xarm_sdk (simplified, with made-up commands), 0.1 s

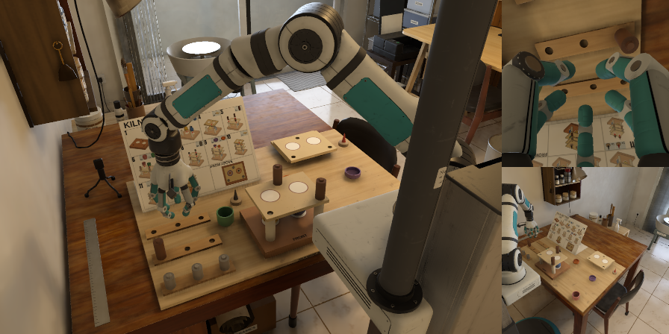R 462 449 175, -1 -1 -100, 91 42 -1, 46, tips 0 -31 146, 29 -9 146, 19 25 146, -18 25 147, -30 -9 147. Base. Camera -374 554 860, 77 -29 -57, -38 -93 -4
arm.set_servo_cartesian([462.2, 449.5, 175.0, -179.4, 0.6, 114.6])
arm.set_gripper_position(247)
arm.move_thumb(0.0, -30.7, 146.5)
arm.move_index(29.4, -9.3, 146.2)
arm.move_middle(18.6, 25.0, 146.3)
arm.move_ring(-18.2, 25.2, 146.7)
arm.move_little(-29.5, -9.4, 146.7)
base.move(0.0, 0.0, 0.0)

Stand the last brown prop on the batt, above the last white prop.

arm.set_servo_cartesian([457.4, 498.2, 153.6, -180.0, 0.5, 114.6])
arm.set_gripper_position(248)
arm.move_thumb(0.0, -30.8, 146.4)
arm.move_index(29.5, -9.4, 146.1)
arm.move_middle(18.6, 25.1, 146.3)
arm.move_ring(-18.2, 25.4, 146.7)
arm.move_little(-29.1, -9.3, 146.6)
base.move(0.0, 0.2, 0.0)
